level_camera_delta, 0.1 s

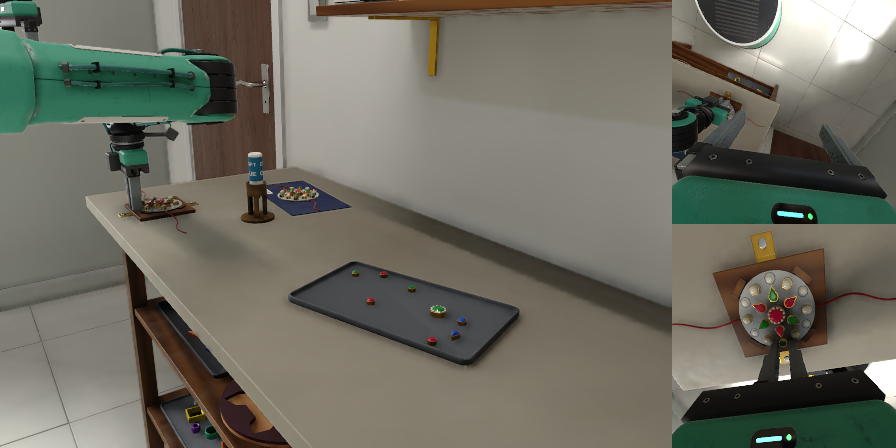R -433 349 1182, 1 100 0, 55 0 -84, 14. L -664 62 1260, 0 100 0, -74 0 67, 110. Base. Camera 1174, 0 32 95, 100 0 0

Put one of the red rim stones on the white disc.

R504486498500500500500 L500500500500500500500 B500500500
